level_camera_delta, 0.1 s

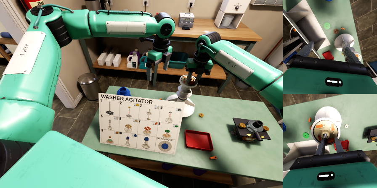R 272 425 492, 0 100 0, 99 0 -13, 33. L 79 359 477, 0 100 -1, 72 1 70, 110. Base. Camera 700, 0 73 68, 100 0 0

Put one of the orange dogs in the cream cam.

R500500500500500500505 L500500500500500500501 B500500500
